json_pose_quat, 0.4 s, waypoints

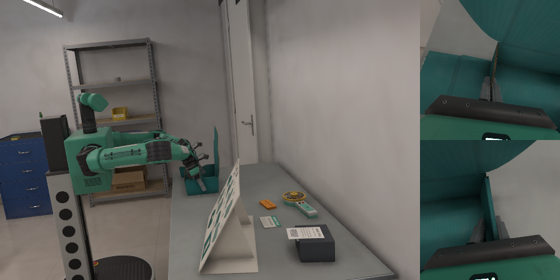R 603 -201 34, 35 -18 -92, -14 -98 14, 27. L 652 60 41, 55 -7 -83, -12 -99 0, 2. Base. Camera 348 -1884 647, 18 96 -21, 98 -20 -9
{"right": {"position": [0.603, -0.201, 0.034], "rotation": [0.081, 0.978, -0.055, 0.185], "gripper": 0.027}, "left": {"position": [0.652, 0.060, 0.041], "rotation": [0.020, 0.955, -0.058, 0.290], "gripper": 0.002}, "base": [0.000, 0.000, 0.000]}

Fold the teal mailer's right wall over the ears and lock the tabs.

{"right": {"position": [0.603, -0.202, 0.034], "rotation": [0.077, 0.978, -0.057, 0.185], "gripper": 0.000}, "left": {"position": [0.653, 0.060, 0.042], "rotation": [0.022, 0.955, -0.056, 0.290], "gripper": 0.000}}
